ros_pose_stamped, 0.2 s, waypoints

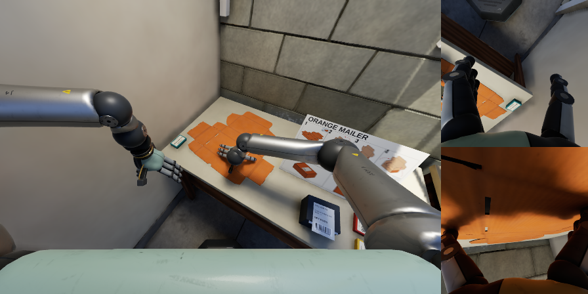R 617 -93 807, 60 -13 -79, 29 95 7, 126, tips 0 -103 125, 23 103 128, 0 102 129, -23 100 130. L 393 233 982, 0 -1 -100, -2 100 -1, 126, tips 0 76 145, 23 -74 147, 0 -74 147, -23 -74 147. Base. Head 0 52. Camera 128 1 1493, 62 0 -79, 0 -100 0
right_pose: {position: {x: 0.6166, y: -0.0930, z: 0.8073}, orientation: {x: 0.152, y: 0.933, z: -0.017, w: 0.326}}
right_gripper: {position: 0.1261}
right_thumb: {thumb_x: 0.0000, thumb_y: -0.1025, thumb_z: 0.1245}
right_index: {index_x: 0.0230, index_y: 0.1028, index_z: 0.1281}
right_middle: {middle_x: 0.0000, middle_y: 0.1017, middle_z: 0.1289}
right_ring: {ring_x: -0.0230, ring_y: 0.1002, ring_z: 0.1300}
left_pose: {position: {x: 0.3930, y: 0.2329, z: 0.9824}, orientation: {x: 0.008, y: -1.000, z: 0.004, w: 0.002}}
left_gripper: {position: 0.1261}
left_thumb: {thumb_x: 0.0000, thumb_y: 0.0757, thumb_z: 0.1449}
left_index: {index_x: 0.0230, index_y: -0.0741, index_z: 0.1465}
left_middle: {middle_x: 0.0000, middle_y: -0.0741, middle_z: 0.1465}
left_ring: {ring_x: -0.0230, ring_y: -0.0741, ring_z: 0.1465}
base: {forward: 0.0000, left: 0.0000, turn_left: 0.000}
head: {pan: 0.000, tilt: 0.902}

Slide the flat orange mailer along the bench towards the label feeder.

right_pose: {position: {x: 0.5966, y: -0.0914, z: 0.7955}, orientation: {x: 0.160, y: 0.932, z: -0.020, w: 0.326}}
right_thumb: {thumb_x: 0.0000, thumb_y: -0.0997, thumb_z: 0.1265}
right_index: {index_x: 0.0230, index_y: 0.0980, index_z: 0.1309}
right_middle: {middle_x: 0.0000, middle_y: 0.1023, middle_z: 0.1286}
right_ring: {ring_x: -0.0230, ring_y: 0.1023, ring_z: 0.1291}
left_pose: {position: {x: 0.3937, y: 0.2333, z: 0.9822}, orientation: {x: 0.008, y: -1.000, z: 0.004, w: 0.003}}
